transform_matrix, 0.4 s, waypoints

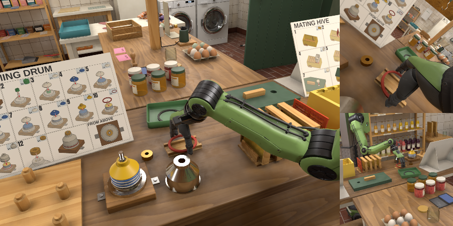R 576 -353 886, 0 0 -100, 79 -61 0, 86, tips 15 -1 125, 21 97 127, 4 101 125, -12 98 121. Base. Camera 333 196 1362, 38 -76 -52, -91 -41 -7
matrix: 0.609 0.793 0.001 0.576 0.793 -0.609 -0.001 -0.353 0.000 0.002 -1.000 0.886; gripper: 0.086; thumb: 0.015 -0.001 0.125; index: 0.021 0.097 0.127; middle: 0.004 0.101 0.125; ring: -0.012 0.098 0.121
base: 0.000 0.000 0.000

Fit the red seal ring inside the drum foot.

matrix: 0.622 0.783 -0.003 0.581 0.783 -0.622 -0.001 -0.340 -0.002 -0.001 -1.000 1.008; gripper: 0.083; thumb: 0.015 0.001 0.125; index: 0.021 0.100 0.126; middle: 0.004 0.100 0.125; ring: -0.012 0.097 0.121
